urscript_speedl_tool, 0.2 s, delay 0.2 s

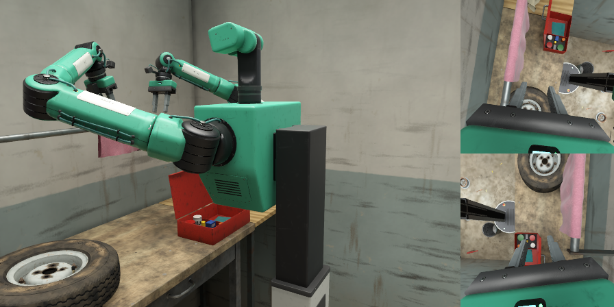R -297 77 1527, -10 96 -28, -93 1 36, 42. L -443 65 1331, 19 94 29, 85 -1 -53, 44. Base. Camera 656, 0 17 98, 100 2 0

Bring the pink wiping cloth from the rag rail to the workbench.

speedl(in_tool([0.016, 0.182, 0.056, -0.07, -0.01, 0.25]), a=5) # right
rq_move(157) # right
speedl(in_tool([0.006, -0.132, 0.053, 0.00, 0.00, 0.00]), a=5) # left
rq_move(152) # left
set_base([0.000, 0.000, 0.00])
